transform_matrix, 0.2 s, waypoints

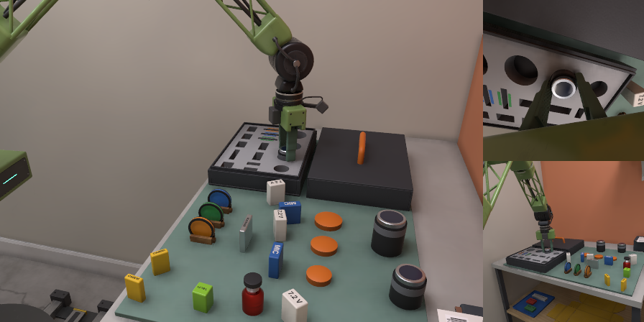R 878 267 877, 0 0 -100, 41 -91 0, 42. Base. Camera 940 -691 1332, -16 88 -44, 98 18 -1
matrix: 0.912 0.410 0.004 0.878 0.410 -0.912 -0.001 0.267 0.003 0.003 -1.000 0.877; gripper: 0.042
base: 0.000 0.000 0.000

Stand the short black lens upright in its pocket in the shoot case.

matrix: 0.912 0.410 0.004 0.878 0.410 -0.912 -0.001 0.267 0.003 0.003 -1.000 0.876; gripper: 0.057
